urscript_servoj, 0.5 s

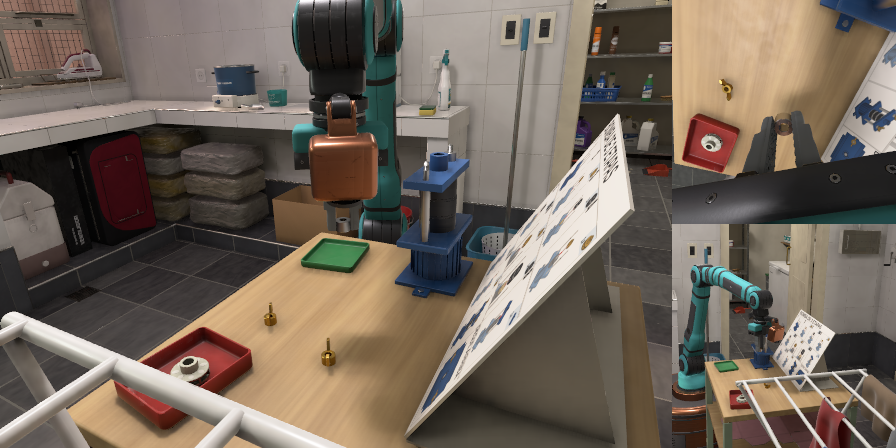R joints -1 13 84 0 82 -11, 793 10 962, 1 -1 -100, -20 98 -1, 18. Camera 1333 107 1170, -91 -18 -36, -18 98 -5
servoj([-0.0150, 0.2241, 1.4658, -0.0059, 1.4380, -0.1850])
rq_move(214)

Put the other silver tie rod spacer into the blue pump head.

servoj([-0.1573, 0.0810, 1.5091, -0.0034, 1.5435, -0.0430])
rq_move(255)
